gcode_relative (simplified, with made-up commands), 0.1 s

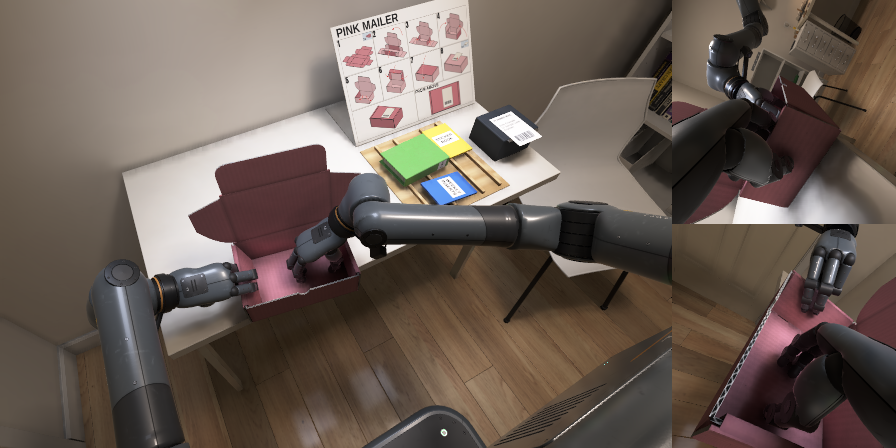R 525 78 799, 0 0 -100, 28 96 0, 46, tips 17 16 123, 27 81 125, 6 76 124, -13 40 67. L 555 239 827, 32 -43 -84, 32 89 -33, 12, tips 17 -46 122, 26 -76 125, 6 -73 124, -14 -43 56. Base. Camera 167 225 1501, 52 -28 -81, -48 -88 0

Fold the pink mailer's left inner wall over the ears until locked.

T1 G91 G1 X0.0 Y0.0 Z0.0 A0.0 B0.0 C0.0 S46.8
T2 G91 G1 X0.5 Y2.1 Z-0.7 A3.1 B-0.6 C1.5 S0.0
